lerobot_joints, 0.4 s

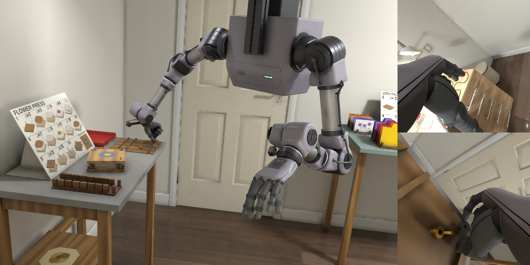R joints -52 65 78 60 -75 127, -29 -694 4, -25 32 -91, -78 -62 0, 5, tips 16 34 109, 23 66 109, 5 43 74, -11 40 66, -27 37 60. L joints -14 11 133 0 -69 0, 419 324 179, 23 18 -96, -97 9 -22, 96, tips 15 12 123, 26 -105 124, 5 -106 125, -16 -106 122, -40 -102 103. Torso joints 545. Base. Camera 1123 786 606, -68 -68 -28, -72 69 6
{"right_j1.pos": -52.0, "right_j2.pos": 65.0, "right_j3.pos": 78.3, "right_j4.pos": 60.1, "right_j5.pos": -74.7, "right_j6.pos": 127.1, "right_grip.pos": 5, "right_thumb_x.pos": 15.6, "right_thumb_y.pos": 34.4, "right_thumb_z.pos": 108.5, "right_index_x.pos": 22.6, "right_index_y.pos": 65.7, "right_index_z.pos": 109.3, "right_middle_x.pos": 5.0, "right_middle_y.pos": 43.5, "right_middle_z.pos": 74.3, "right_ring_x.pos": -11.3, "right_ring_y.pos": 40.3, "right_ring_z.pos": 66.2, "right_little_x.pos": -27.0, "right_little_y.pos": 37.4, "right_little_z.pos": 59.7, "left_j1.pos": -14.2, "left_j2.pos": 11.1, "left_j3.pos": 133.4, "left_j4.pos": -0.3, "left_j5.pos": -69.0, "left_j6.pos": 0.0, "left_grip.pos": 100, "left_thumb_x.pos": 15.0, "left_thumb_y.pos": 12.0, "left_thumb_z.pos": 123.1, "left_index_x.pos": 25.9, "left_index_y.pos": -105.4, "left_index_z.pos": 124.4, "left_middle_x.pos": 5.0, "left_middle_y.pos": -106.2, "left_middle_z.pos": 125.3, "left_ring_x.pos": -16.1, "left_ring_y.pos": -106.3, "left_ring_z.pos": 121.7, "left_little_x.pos": -39.7, "left_little_y.pos": -102.0, "left_little_z.pos": 103.2, "t1.pos": 545.0, "forward.pos": 0.0, "left.pos": 0.0, "turn_left.pos": 0.0}

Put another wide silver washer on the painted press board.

{"right_j1.pos": -51.9, "right_j2.pos": 65.0, "right_j3.pos": 78.4, "right_j4.pos": 60.1, "right_j5.pos": -74.8, "right_j6.pos": 127.1, "right_grip.pos": 2, "right_thumb_x.pos": 15.6, "right_thumb_y.pos": 35.4, "right_thumb_z.pos": 107.5, "right_index_x.pos": 22.6, "right_index_y.pos": 61.9, "right_index_z.pos": 108.4, "right_middle_x.pos": 5.0, "right_middle_y.pos": 43.5, "right_middle_z.pos": 69.0, "right_ring_x.pos": -11.4, "right_ring_y.pos": 40.3, "right_ring_z.pos": 60.9, "right_little_x.pos": -27.0, "right_little_y.pos": 37.4, "right_little_z.pos": 55.4, "left_j1.pos": -14.1, "left_j2.pos": 11.2, "left_j3.pos": 133.4, "left_j4.pos": -0.3, "left_j5.pos": -69.0, "left_j6.pos": 0.0, "left_grip.pos": 100, "left_thumb_x.pos": 15.0, "left_thumb_y.pos": 12.0, "left_thumb_z.pos": 123.1, "left_index_x.pos": 25.9, "left_index_y.pos": -105.4, "left_index_z.pos": 124.4, "left_middle_x.pos": 5.0, "left_middle_y.pos": -106.2, "left_middle_z.pos": 125.3, "left_ring_x.pos": -16.1, "left_ring_y.pos": -106.3, "left_ring_z.pos": 121.7, "left_little_x.pos": -39.7, "left_little_y.pos": -102.0, "left_little_z.pos": 103.2, "t1.pos": 545.0, "forward.pos": 0.0, "left.pos": 0.2, "turn_left.pos": 0.0}
